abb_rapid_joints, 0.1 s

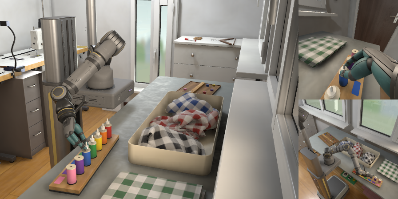R joints 45 64 -51 92 126 58 -60, 256 -534 91, 64 4 -77, 10 -99 4, 4, tips 14 26 104, 15 48 105, 6 38 53. Torso joints 552. Base. Camera 733 -1362 580, -27 91 -32, 95 30 2
MoveAbsJ [44.8,64.3,-51.5,92.2,125.7,58.1,-60.4], vmax, fine, tool0;
g_MoveTo 4.1;
Set_thumb [14.1,26.2,104.4];
Set_index [15.3,48.2,105.5];
Set_middle [5.8,37.6,53.0];
Set_torso [552.0];
Set_base [0.0,0.0,0.0];

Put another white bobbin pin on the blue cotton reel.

MoveAbsJ [44.7,64.1,-51.5,92.4,125.4,58.0,-60.3], vmax, fine, tool0;
g_MoveTo 2.8;
Set_thumb [14.7,25.6,104.4];
Set_index [15.9,48.7,105.5];
Set_middle [5.8,37.7,53.5];
Set_base [0.0,-0.1,0.0];
